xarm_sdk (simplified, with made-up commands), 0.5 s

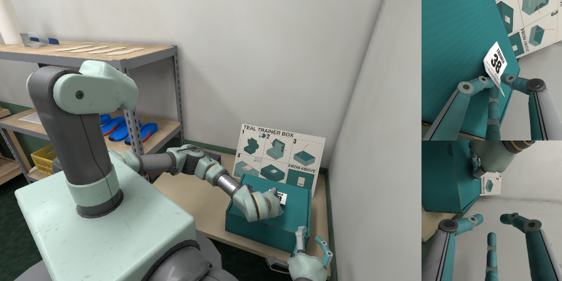R 461 -230 214, 94 34 -6, 20 -42 88, 36, tips 0 -26 146, 23 13 146, -23 13 146. L 579 -66 146, 79 5 -61, 59 22 78, 9, tips 0 26 146, 6 2 144, -5 2 145. Base. Camera -43 -304 800, 63 59 -51, 68 -74 -1
right.set_servo_cartesian([460.8, -229.7, 214.2, 93.7, -27.6, 108.0])
right.set_gripper_position(217)
right.move_thumb(0.0, -25.8, 146.2)
right.move_index(22.5, 13.0, 146.5)
right.move_middle(-22.8, 13.4, 146.1)
left.set_servo_cartesian([579.2, -66.2, 146.0, 128.0, 8.6, 100.1])
left.set_gripper_position(57)
left.move_thumb(0.0, 26.5, 146.3)
left.move_index(5.6, 2.3, 143.9)
left.move_middle(-5.4, 1.8, 144.6)
base.move(0.0, 0.0, 0.0)

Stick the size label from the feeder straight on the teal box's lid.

right.set_servo_cartesian([460.8, -229.6, 214.2, 93.7, -27.6, 108.0])
right.set_gripper_position(215)
right.move_thumb(0.0, -25.7, 146.0)
right.move_index(22.5, 12.9, 146.5)
right.move_middle(-23.5, 13.8, 146.2)
left.set_servo_cartesian([567.3, -70.4, 146.4, 128.3, 8.3, 100.2])
left.set_gripper_position(100)
left.move_thumb(0.0, 33.0, 146.3)
left.move_index(-6.0, 3.9, 137.4)
left.move_middle(7.4, 4.5, 136.7)
base.move(-0.1, 0.0, 0.0)
